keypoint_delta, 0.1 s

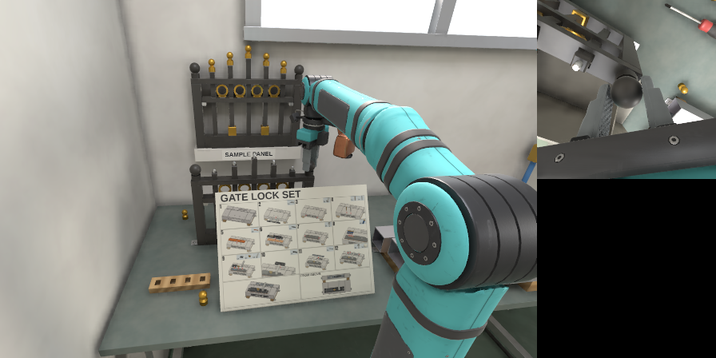R 139 339 793, 0 100 1, 63 -1 77, 33. Base. Camera 615, 1 44 90, 100 -3 0

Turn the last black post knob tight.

R500500500513500532485500467 B500500500
